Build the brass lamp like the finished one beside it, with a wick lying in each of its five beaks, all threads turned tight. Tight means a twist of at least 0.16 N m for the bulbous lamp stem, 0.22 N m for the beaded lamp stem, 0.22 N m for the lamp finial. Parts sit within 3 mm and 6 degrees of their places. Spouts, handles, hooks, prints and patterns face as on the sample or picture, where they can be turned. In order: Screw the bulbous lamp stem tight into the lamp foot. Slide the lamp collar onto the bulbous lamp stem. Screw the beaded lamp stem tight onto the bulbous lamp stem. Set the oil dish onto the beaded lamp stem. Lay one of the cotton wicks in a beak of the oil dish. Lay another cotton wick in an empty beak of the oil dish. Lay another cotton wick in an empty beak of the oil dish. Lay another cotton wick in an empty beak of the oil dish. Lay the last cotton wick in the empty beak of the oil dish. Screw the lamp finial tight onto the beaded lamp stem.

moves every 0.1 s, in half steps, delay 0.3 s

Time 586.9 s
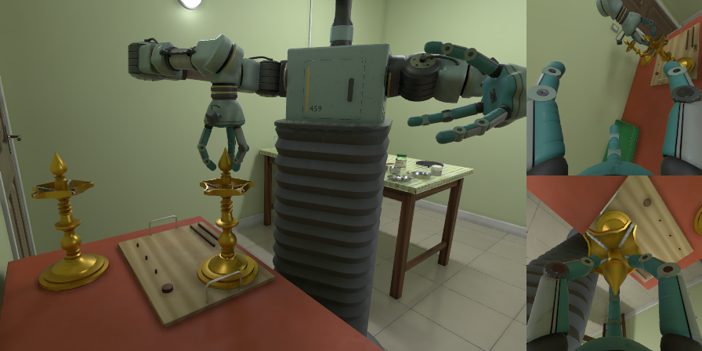C514 R479538426500600500411500546047t500469647i527516647m473516647e422475467 L568501375402510517520543588142t500582647i571459647m429459647e680493410

R500496502500370500500
R500498504500370498500
R500498502500370498500
R500498504500372500500
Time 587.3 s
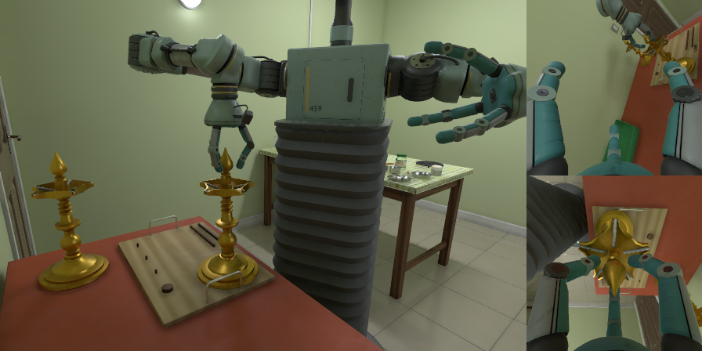C514 R479538426499600500406500466047t500469647i527516647m473516647e423470467 L568501375402510517520543588142t500582647i571459647m429459647e680493410

R498496502498386500500
R500498504500404500500
R500498502500440500500
hold
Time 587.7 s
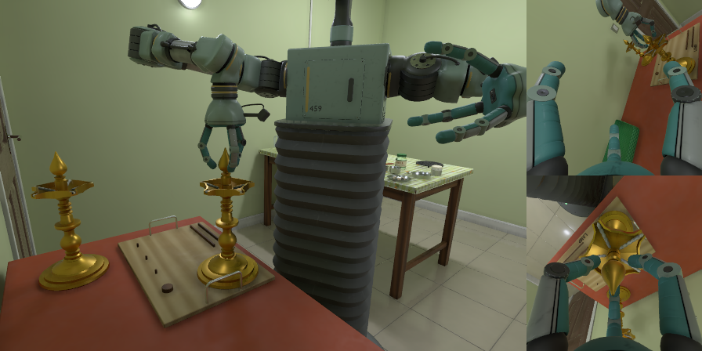C514 R479538426500600500469500405047t500469647i527516647m473516647e423466467 L568501375402510517520543588142t500582647i571459647m429459647e680493410

hold
hold
hold
hold
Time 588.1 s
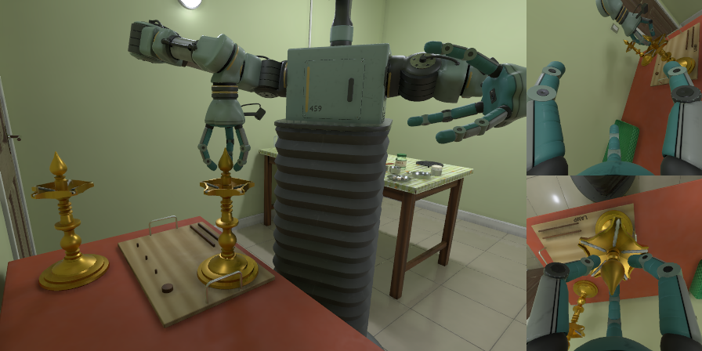C514 R479538426500600500495500400047t500469647i527516647m473516647e424465467 L568501375402510517520543588142t500582647i571459647m429459647e680493410

R497498506
hold
R497498506
hold
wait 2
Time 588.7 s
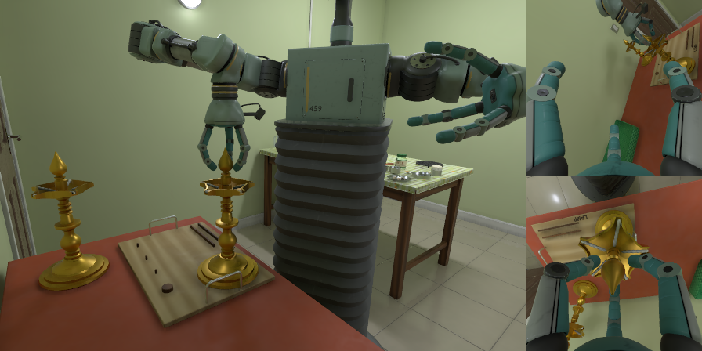C514 R479538426499600500494500400047t500469647i527516647m473516647e424465468 L568501375402510517520543588142t500582647i571459647m429459647e680493410

Rt500508500i493496500m507496500
Rt500504499i496498499m504497499
Rt500513495i483490493m517490493
Rt500505500i496498500m504497500
Rt500498501i502501501m499500501
Rt500510497i487493495m514492494
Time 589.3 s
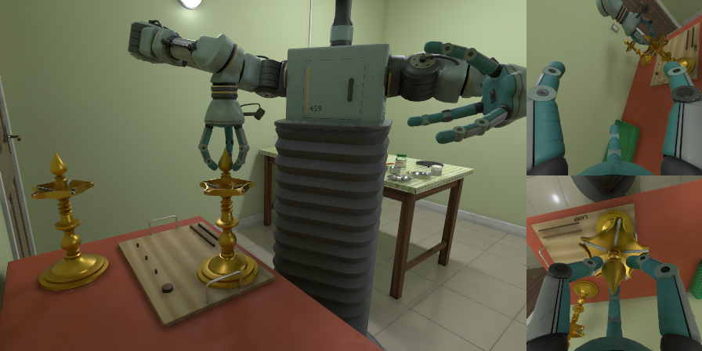C514 R479538426499600500494500400036t500474646i523513646m477513646e424465468 L568501375402510517520543588142t500582647i571459647m429459647e680493410

Rt500522489i473485483m528484482
Rt500522488i473485482
R500498502500516500500t500519490i476487485m525485484
R500498502500544500500t500519490
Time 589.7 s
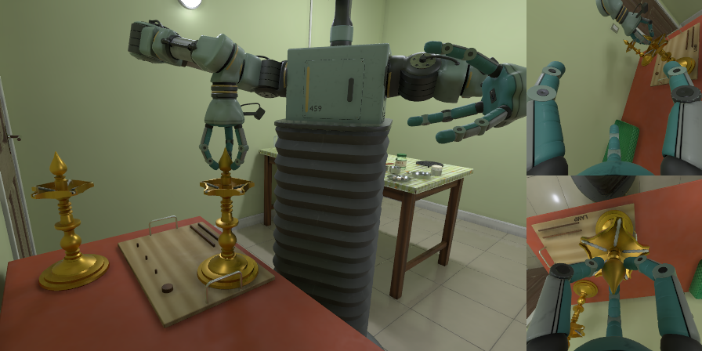C514 R478538426499600500494500400030t500477646i519511645m480512646e424465468 L568501375402510517520543588142t500582647i571459647m429459647e680493410

R500498502500578500500t500520490i475486484
R500498502500606500500m526484483
R500498504500622500500t500521489i474486483m527484482
R500498502500630500500i473485483m528483482
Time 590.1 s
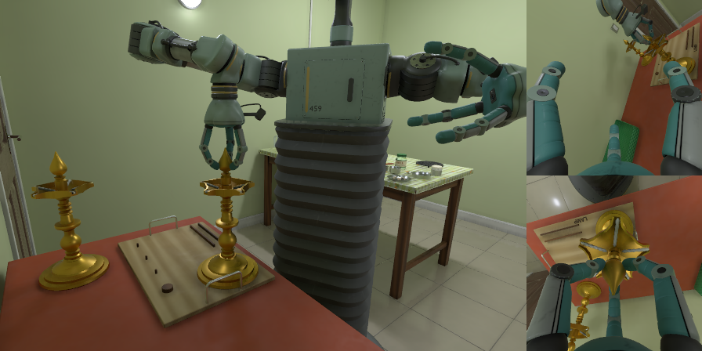C514 R478538426499600501478500402029t500477645i519511645m480512645e423466467 L568501375402510517520543588142t500582647i571459647m429459647e680493410

R500498504500630500500t500522489i473485482m528483481
R500498504500630500500t500522488i472484481m529483480
R500498504500630500500t500523488
R500498504500630500500i471484480m530482479
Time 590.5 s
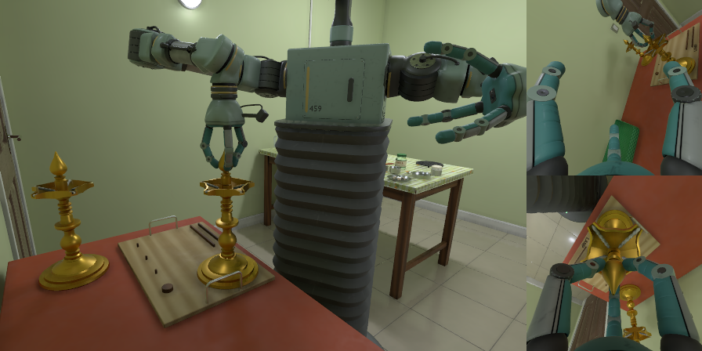C514 R478538426500600501412500453029t500477645i519511645m480512645e422471467 L568501375402510517520543588142t500582647i571459647m429459647e680493410

R500498502500632500500t500524487i470483479m531481478
R500498502500630500500t500526485i468482476m533480475
R500498502500630500500
R500498502500630500500
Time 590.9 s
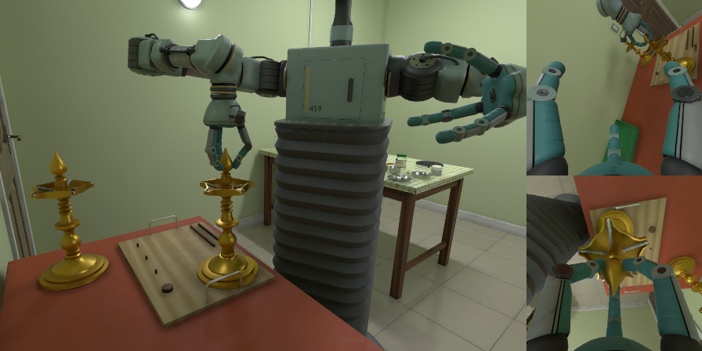C514 R478538426500600501403500522029t500477645i519511645m480512645e422476468 L568501375402510517520543588142t500582647i571459647m429459647e680493410

R500498502500632500500
R500498502500630500500
R500498502500630500500
R500498502500630502500
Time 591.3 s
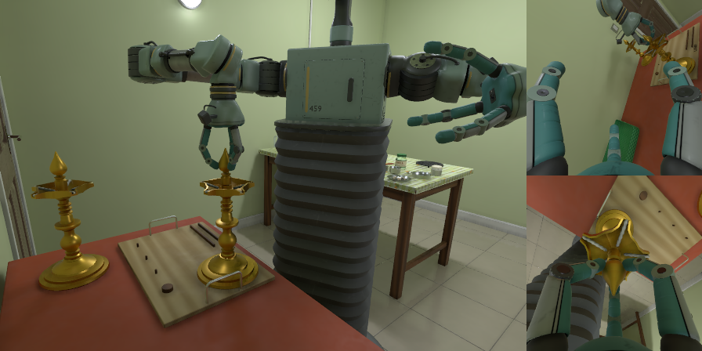C514 R478538426501600500460500592029t500478645i519511645m480512645e421481468 L568501375402510517520543588142t500582647i571459647m429459647e680493410

R500498502500630502500
R500498502500630500500
R500498502500630500500
R500498502500632500500
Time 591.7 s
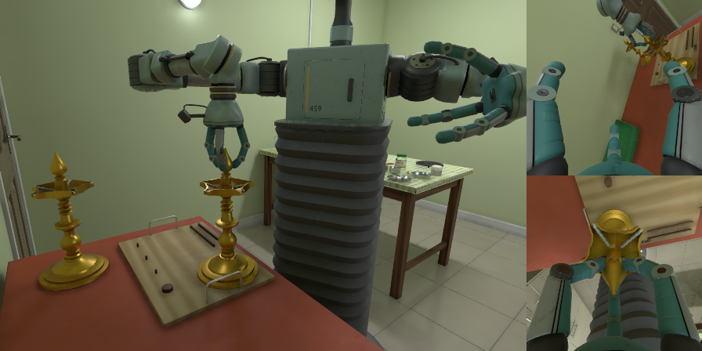C514 R478538426500600500530500595029t500478645i519511645m480512645e421486467 L568501375402510517520543588142t500582647i571459647m429459647e680493410

R500498502500630500500
R500498502500630500500
R500498502500630500500
R500498502500632502500
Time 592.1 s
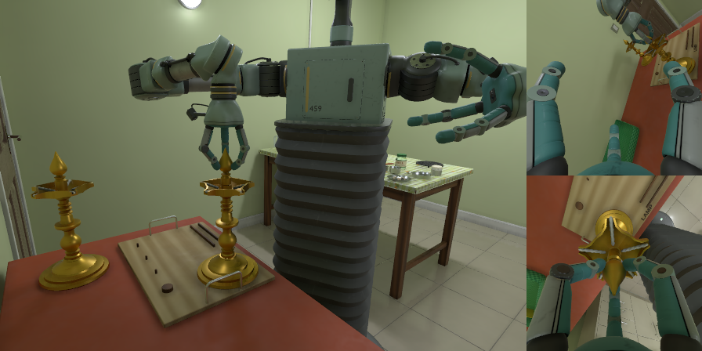C514 R478538426500600500594500533029t500478645i519511645m481512645e422492466 L568501375402510517520543588142t500582647i571459647m429459647e680493410

R500498502500622502500
R500498502500606500500
R498498502500576500500
R498498502500542500500
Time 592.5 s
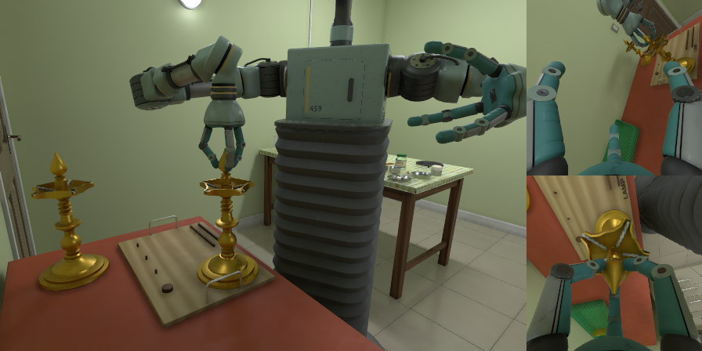C514 R478538426499600500589500454029t500478645i519511645m481512645e423498465 L568501375402510517520543588142t500582647i571459647m429459647e680493410

hold
hold
hold
R498496502500494500500t500521489i473485482m528483481
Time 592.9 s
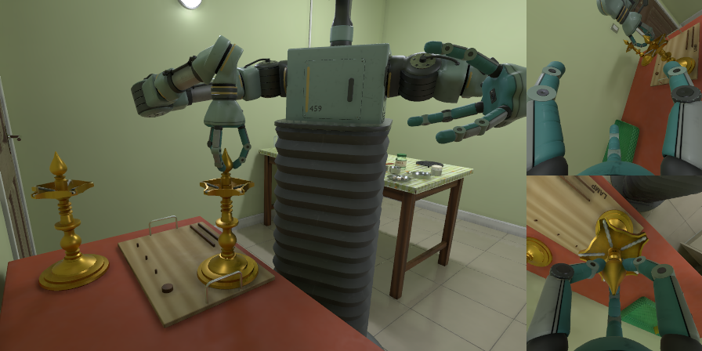C514 R479538426500600500568500427029t500478645i519511645m481512645e424501465 L568501375402510517520543588142t500582647i571459647m429459647e680493410

R498496502500484500500t500508497i489494495m512493495
R498498502500460500500t500499500i501500500m500501500
R498498502500434500500t500498500i502501500m499501500
R498498504500404500500t500498500i502501500m498502500
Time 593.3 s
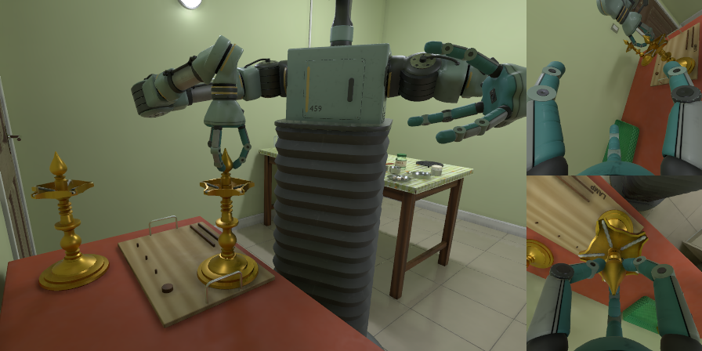C514 R479538426500600500572500430030t500477645i519511645m480511645e424501465 L568501375402510517520543588142t500582647i571459647m429459647e680493410

R500498504500384500500t500497500i502501500m497502500
R500498504500374500500
R500498504500370500500t500499500
R500498504500370500500t500499500i502501500m498501500
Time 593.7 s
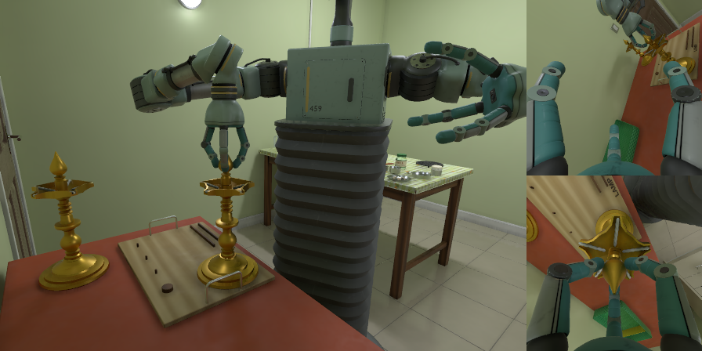C514 R478538426500600500599500484037t500473645i522513645m477513645e423496466 L568501375402510517520543588142t500582647i571459647m429459647e680493410

R500496504500370498500t500498501i503501501m497501501
R500498502500372498500t500497501i504502501m497501501
R498498502500372500500t500497501
R500498502498370500500
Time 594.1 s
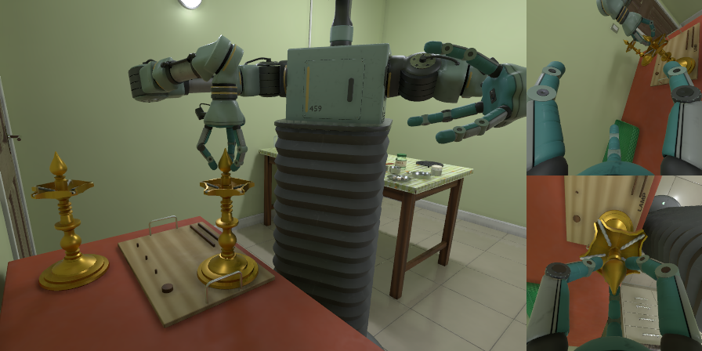C514 R478538426500600500579500561041t500472646i524514646m475515646e422490466 L568501375402510517520543588142t500582647i571459647m429459647e680493410

R500496504498370500500m499501500
R500498504500370500500
R500498504500372500500t500499500
R500498502500370500500
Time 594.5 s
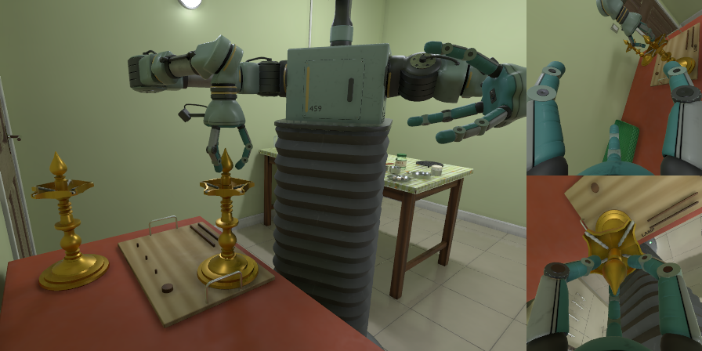C514 R478538426500600500509500600046t500469646i527515646m473515646e421484467 L568501375402510517520543588142t500582647i571459647m429459647e680493410

R500498502500370498500
R500498502500370500500
R498498504498372500500
R500498504498370500500
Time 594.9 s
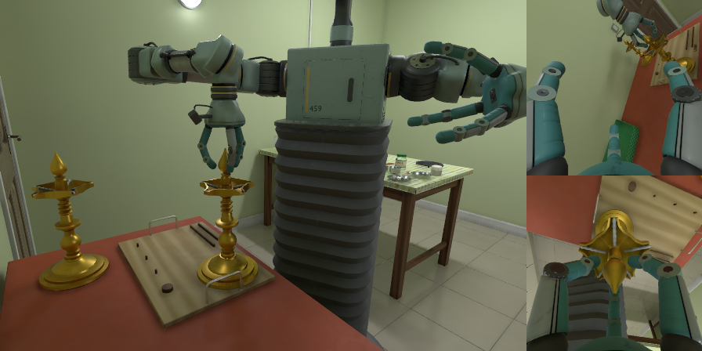C514 R478538426500600500441500581046t500468646i527516646m473516646e422478467 L568501375402510517520543588142t500582647i571459647m429459647e680493410

R498498504500370498500
R500498502500370500500
R500496502500372500500
R500496502500372500500
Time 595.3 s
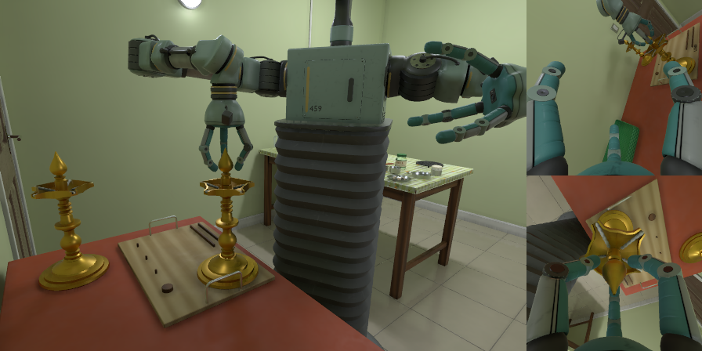C514 R478538426500600501400500502047t500468646i527516646m473516646e422474468 L568501375402510517520543588142t500582647i571459647m429459647e680493410

R500498504500370500500
R498498502500370500500
R500498504500372500500
R500498504500386500500
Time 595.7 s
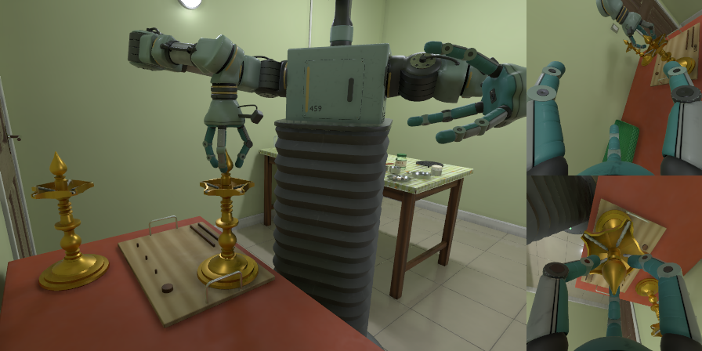C514 R478538426500600501430500429047t500468646i527516646m473516646e423469468 L568501375402510517520543588142t500582647i571459647m429459647e680493410

R500498504500406498500
R500498502500442498500
hold
hold
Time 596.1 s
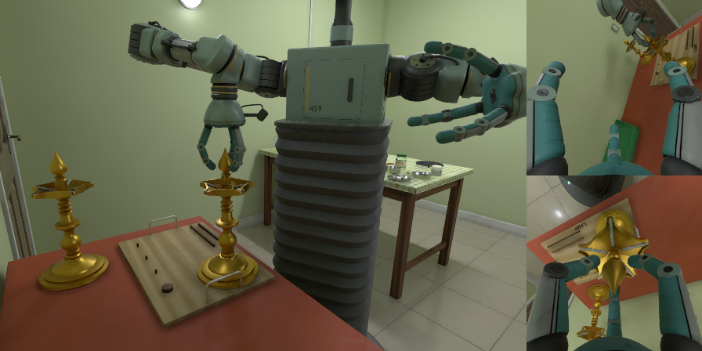C514 R478538426499600501485500401047t500468646i527516646m473516646e424465468 L568501375402510517520543588142t500582647i571459647m429459647e680493410

hold
Rt500503500i497498500m503498500
Rt500511500i491495500m509495500
Rt500507498i491495497m509494497
Rt500501500i499499500m502499500
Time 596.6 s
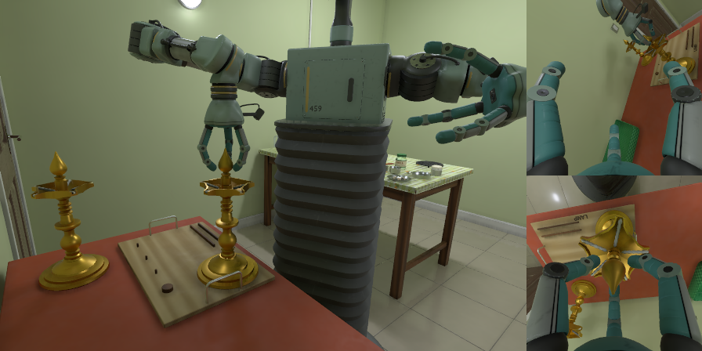C514 R478538426500600501497501400046t500469646i526515646m473515646e424465468 L568501375402510517520543588142t500582647i571459647m429459647e680493410

Rt500502500i499499500m502499500
Rt500515495i484491493m517490492
Rt500526487i470483481m530482480
R500498504t500526486i470482479m531482478
R500498504498504500500t500524487i472483481m529483480
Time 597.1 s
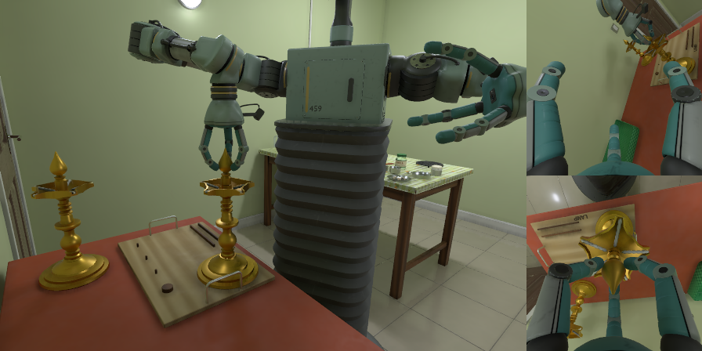C514 R478538426500600501496501400031t500476646i520511646m480512646e424465468 L568501375402510517520543588142t500582647i571459647m429459647e680493410

R500496504500530500500t500523488m529483481
R500496504500560500500m528483481
R500496502500594500500i472484481
R500496502500614500500
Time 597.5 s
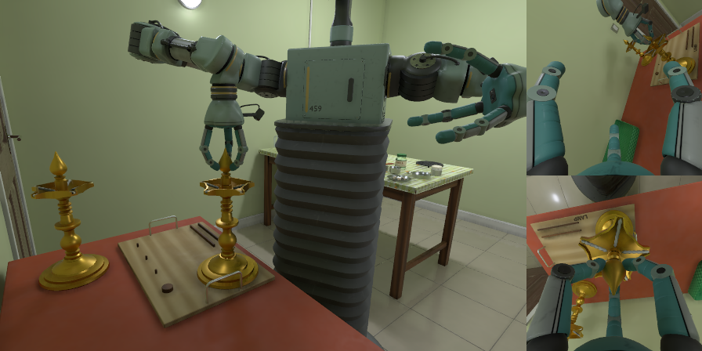C514 R478538426500600500491500400028t500478645i519511645m481512645e423465468 L568501375402510517520543588142t500582647i571459647m429459647e680493410

R500496504500626500500t500519491i477487486m523486486
R500496504500630500500
R500496504500632500500
R500498504500632500500m523485486
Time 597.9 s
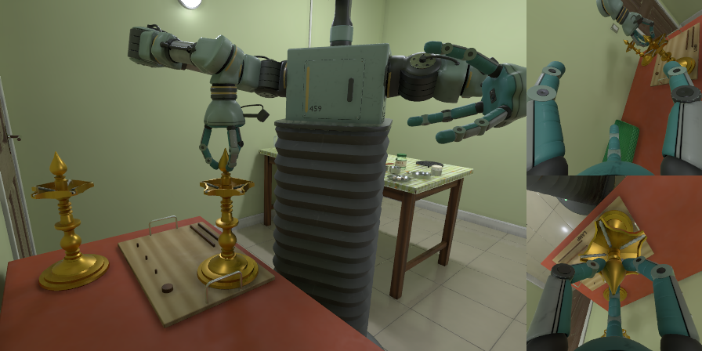C514 R478538426500600500432500427028t500477645i519511645m481512645e423469468 L568501375402510517520543588142t500582647i571459647m429459647e680493410

R500498504500632500500
R500496504502632500500
R500496504502632500500
R500498504500630500500
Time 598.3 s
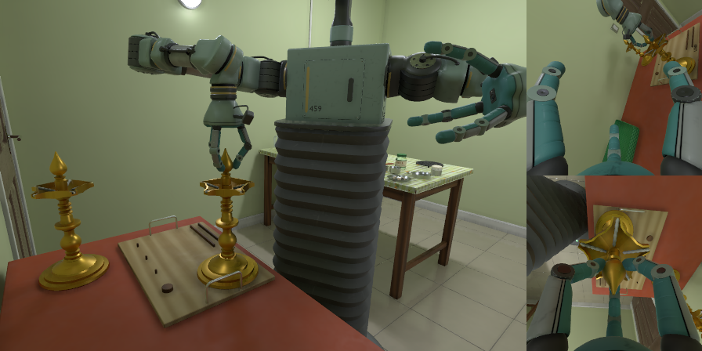C514 R478538426500600500400500501029t500477645i519511645m481512645e422474468 L568501375402510517520543588142t500582647i571459647m429459647e680493410

R500498504500630500500
R500496504500630500500
R500496502500632500500
R500498502500632500500t500520490i475486485m525485484
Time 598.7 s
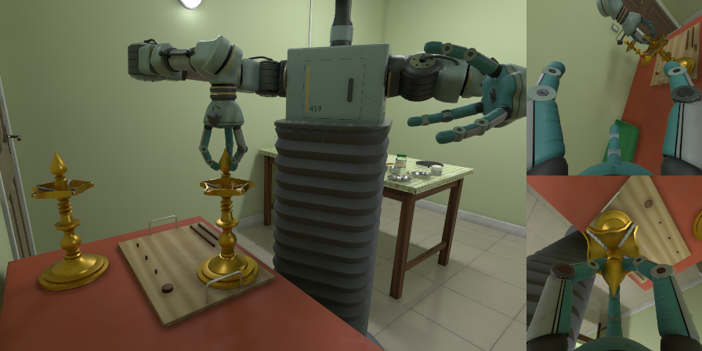C514 R478538426500600500441500581029t500477646i519511645m481511645e421479468 L568501375402510517520543588142t500582647i571459647m429459647e680493410

R500498502500632500500t500523488i472485482m528483481
R500498502500630500500
R500496502500630500500t500524488i471484481m529482480
R500496502500630500500t500525487i470483479m530481479
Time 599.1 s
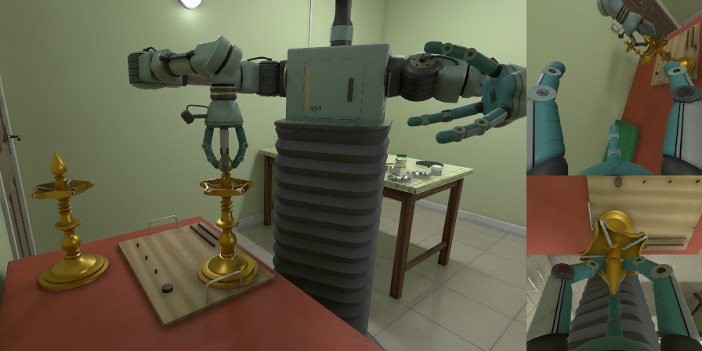C514 R478538426500600500509500600028t500477645i519511645m481512645e421484468 L568501375402510517520543588142t500582647i571459647m429459647e680493410

R500498502500632500500
R500498502500632500500t500526486i469482478m532480477
R500496502500632500500m531480477
R500496502500630500500
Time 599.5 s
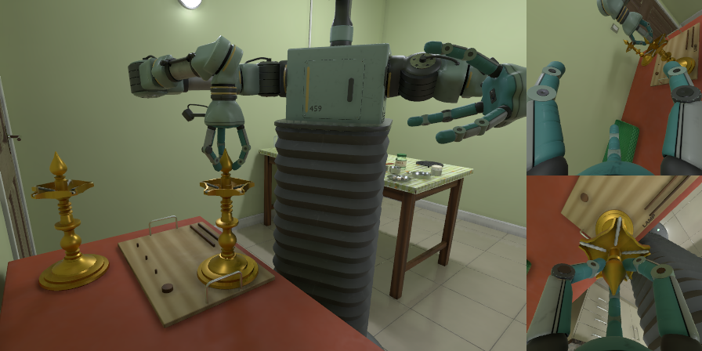C514 R478538426500600500579500561028t500478645i519511645m481512645e422490467 L568501375402510517520543588142t500582647i571459647m429459647e680493410

R500496502500630500500
R500496502500628500500
R500496502500616500500
R500496502500596500500
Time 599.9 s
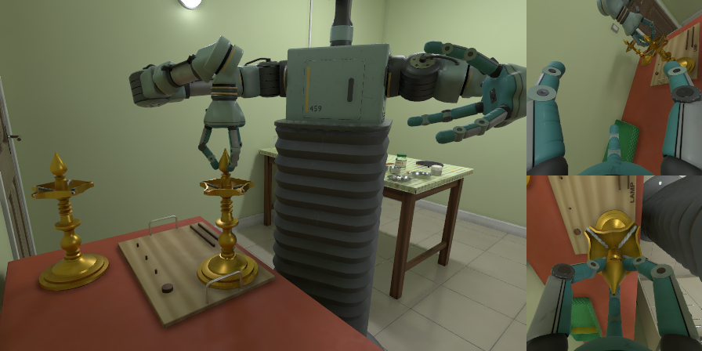C514 R478538426500600500596500473028t500478645i519511645m481512645e423496466 L568501375402510517520543588142t500582647i571459647m429459647e680493410

R500496502500558500500
R500496502500526500500
Rt500525486m530481478
hold
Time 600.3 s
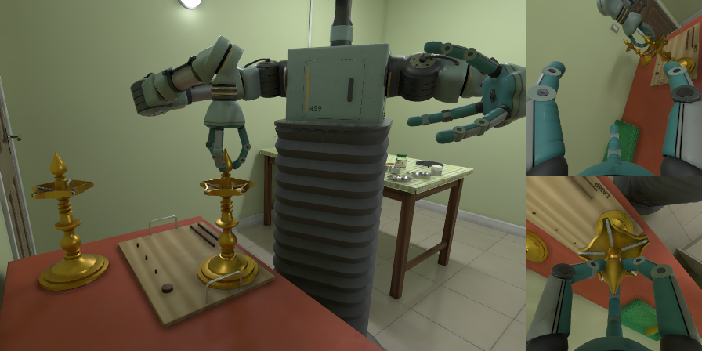C514 R479539426500600500570500428028t500478645i519511645m481511645e424501465 L568501375402510517520543588142t500582647i571459647m429459647e680493410

hold
R498496504498494500500t500513494i483491491m517489491
R498496504498486500500t500501500i499500500m501500500
R498496502500462500500t500499500i501500500m499501500
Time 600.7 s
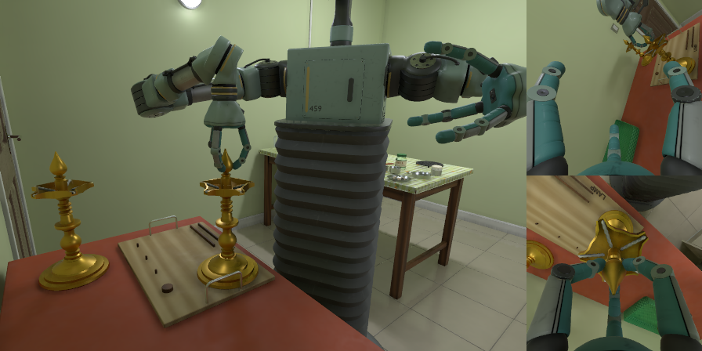C514 R479539426500600500568500427028t500478645i519511645m481511645e424501464 L568501375402510517520543588142t500582647i571459647m429459647e680493410

R500498502500436500500t500497500i502501500m498501500
R500498502500408500500t500497500i503501500m498502500
R500498504500388500500t500495500i505502500m495503500
R498498504500378500500t500494500i506503500m495503500
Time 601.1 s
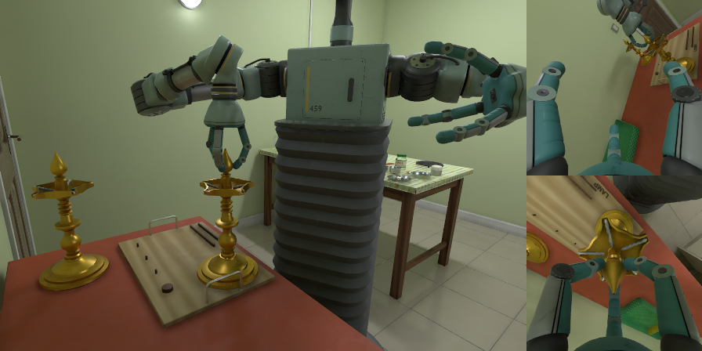C514 R479538426500600500582500442033t500475646i521513646m479512646e423499465 L568501375402510517520543588142t500582647i571459647m429459647e680493410

R498498504500374500500t500496500
R500498504500374500500
R500498504500374500500i501500501
R500498504500374498500
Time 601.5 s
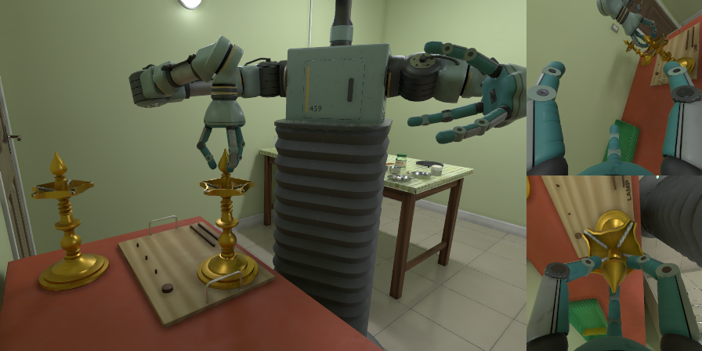C514 R478538426500600500599500512045t500469646i526516646m474515646e422493466 L568501375402510517520543588142t500582647i571459647m429459647e680493410

R500498504500374498500
R500498502500374498500
R500498502498374500500
R500498502498374500500
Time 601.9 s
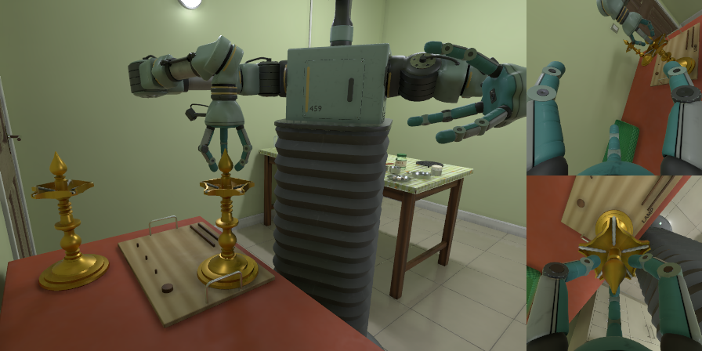C514 R478538426500600500561500580047t500469646i527516647m473516646e421487467 L568501375402510517520543588142t500582647i571459647m429459647e680493410

R500498504498374500500
R500496504500374500500
R498496504500376500500
R498498502500374500500
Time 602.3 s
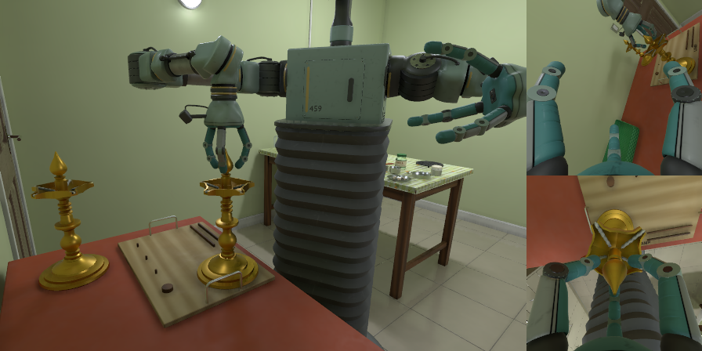C514 R479538426500600500485500599047t500469646i527516647m473516646e421482467 L568501375402510517520543588142t500582647i571459647m429459647e680493410

R500498502498374500500
R500498502500374500500
R500498504500374500500
R500498504500374500500
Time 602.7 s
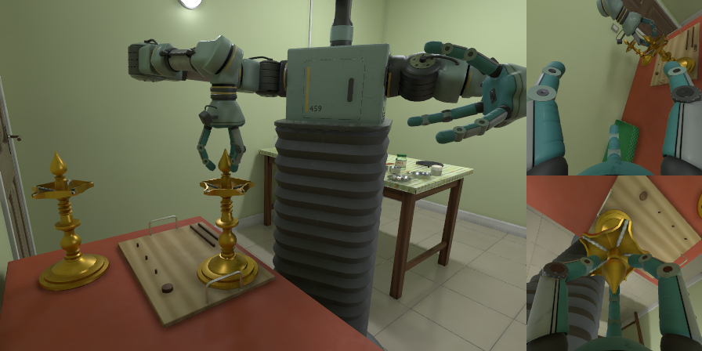C514 R478538426500600500419500559047t500469646i527516647m473516646e422476468 L568501375402510517520543588142t500582647i571459647m429459647e680493410

R500498504500376498500
R500498502500390498500
R498498502500410500500
R498498502498444500500
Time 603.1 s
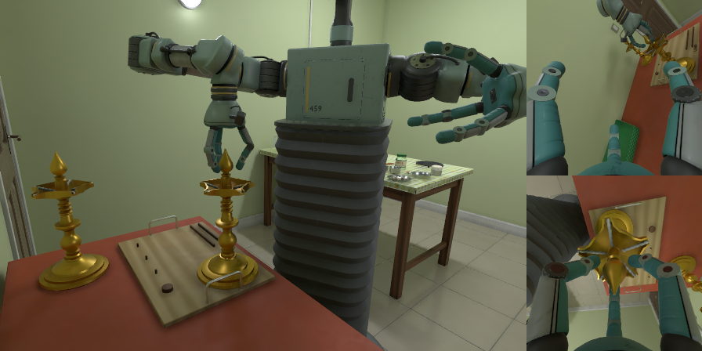C514 R478538426500600500401500483047t500469646i527516647m473516646e422472468 L568501375402510517520543588142t500582647i571459647m429459647e680493410

hold
R500498504
R500498504500500500500
hold
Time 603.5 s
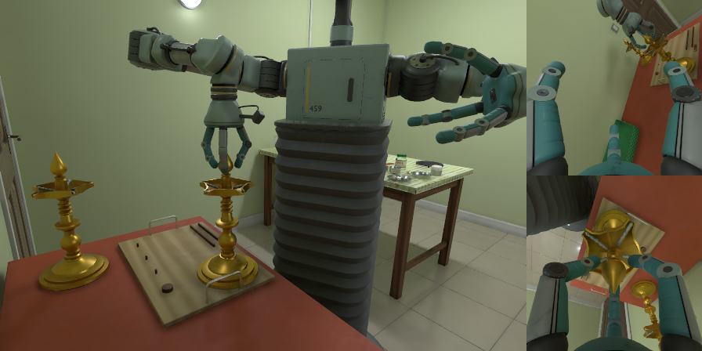C514 R478538426500600500417500444047t500469646i527516647m473516646e423470468 L568501375402510517520543588142t500582647i571459647m429459647e680493410

Rt500503501i496498500m502498501
Rt500511501i491495500m509494501
Rt500507498i490494496m509495497
Rt500502500i497499500m502499500
Rt500505498i495497498m505497498
Rt500516494i483491492m518490492
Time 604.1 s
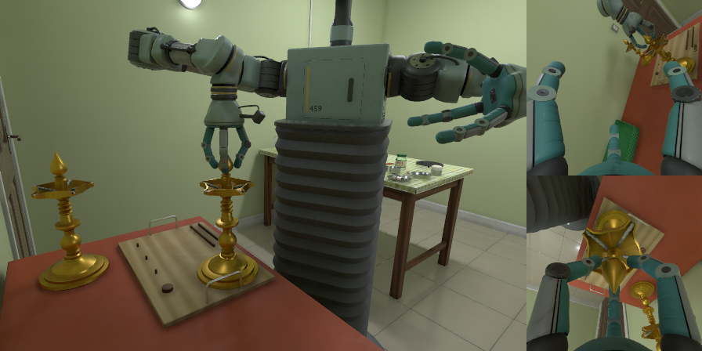C514 R478538426500600500417500445035t500475647i522513647m477513647e423470468 L568501375402510517520543588142t500582647i571459647m429459647e680493410

Rt500524489i473484484m528484483
Rm527484483
R500496502500504500500m526484484
R500496502500526500500t500521490
R500496504500554500500i475486485m525484485
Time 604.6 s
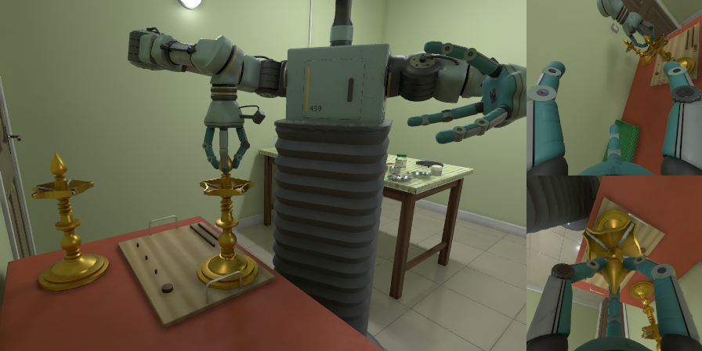C514 R478539426500600500417500445030t500477646i520511646m480512646e423470468 L568501375402510517520543588142t500582647i571459647m429459647e680493410

R500496504500584500500
R500496504500604500500
R500496504500614500500
R500496504500616500500
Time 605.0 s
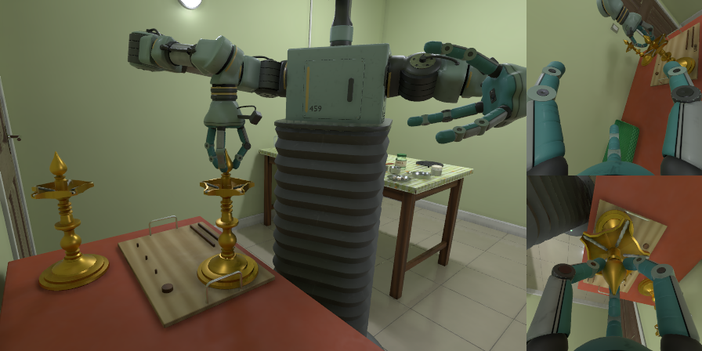C514 R478539426500600500405500470030t500477646i520511646m480512646e422471468 L568501375402510517520543588142t500582647i571459647m429459647e680493410

R500496504500616500500
R500496504500616500500
R500496504500618500500i473486484m526483484
R502496504500618500500t500522489m526483483
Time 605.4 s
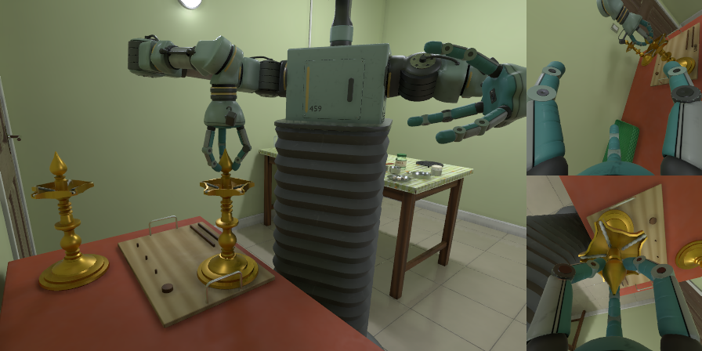C514 R478539426500600500409500541030t500477646i520511646m480512646e422476468 L568501375402510517520543588142t500582647i571459647m429459647e680493410

R502496504500616500500
R502496504500614500500t500523488i472484482m528482482
R502496504500602500500
R502496504500584500500
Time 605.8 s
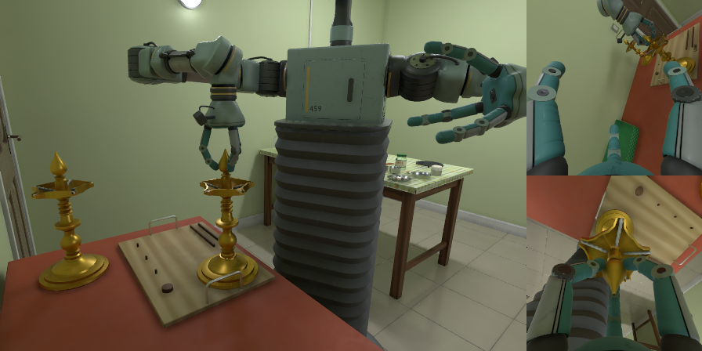C514 R478539426501600500460500592030t500477646i520511646m480512646e421481468 L568501375402510517520543588142t500582647i571459647m429459647e680493410

R502496504500552500500
hold
R502496502500506500500
hold
